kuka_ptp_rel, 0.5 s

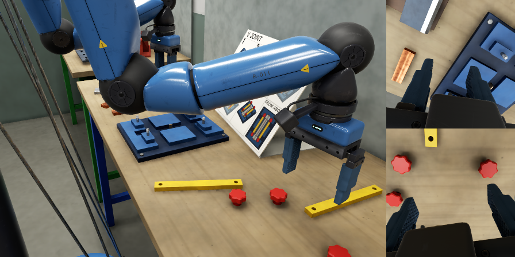R joints 42 7 101 0 -108 -42, 374 -483 981, 0 0 -100, 0 -100 0, 94. L joints -9 7 105 0 -112 19, 465 153 1000, 0 0 -100, 17 -99 0, 46. Torso joints 832. Base. Camera -58 -713 1303, 53 72 -45, 81 -59 1

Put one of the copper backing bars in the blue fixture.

R: PTP_REL {A1 0.04, A2 0.07, A3 -0.14, A4 0.02, A5 0.05, A6 -0.04}
L: PTP_REL {A1 16.95, A2 -11.39, A3 4.46, A4 0.17, A5 6.65, A6 -10.79}
